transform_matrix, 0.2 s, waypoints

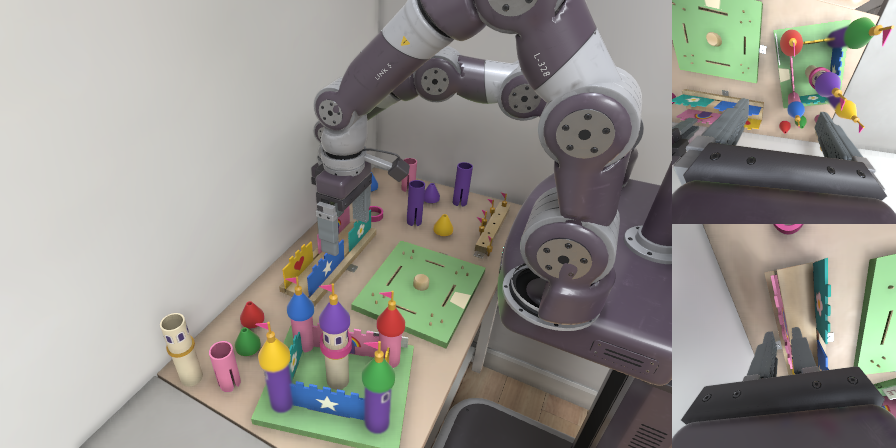R 598 -85 109, 1 0 -100, -100 0 -1, 24. L 390 201 306, 0 0 -100, 0 100 0, 94. Base. Camera 62 745 784, 44 -68 -59, -85 -52 -3
right matrix: 0.002 -1.000 0.009 0.598 -1.000 -0.002 -0.004 -0.085 0.004 -0.009 -1.000 0.109; gripper: 0.024
left matrix: -1.000 0.000 -0.001 0.390 0.000 1.000 -0.001 0.201 0.001 -0.001 -1.000 0.306; gripper: 0.094
base: 0.000 0.000 0.000

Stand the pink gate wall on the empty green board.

right matrix: 0.000 -1.000 0.010 0.598 -1.000 -0.001 -0.004 -0.085 0.004 -0.010 -1.000 0.105
left matrix: -1.000 0.000 -0.001 0.391 0.000 1.000 0.000 0.201 0.001 0.000 -1.000 0.306
